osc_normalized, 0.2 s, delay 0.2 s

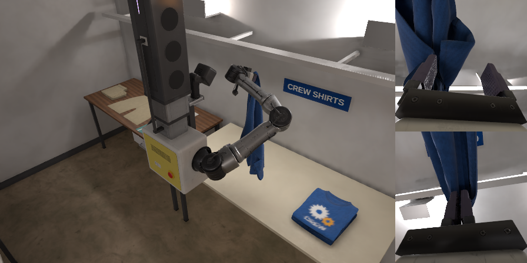R 528 -67 876, 90 -1 -43, 1 100 0, 5. L 445 -12 403, 97 14 -20, -14 99 0, 81. Base. Camera -673 -966 1529, 54 63 -55, 73 -68 -7

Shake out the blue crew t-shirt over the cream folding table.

[0.000, 0.000, 0.000, 0.000, 0.000, 0.000, 1.00, 0.014, 0.004, -0.006, 0.081, -0.036, 0.001, -0.72, 0.000, 0.000, 0.000]
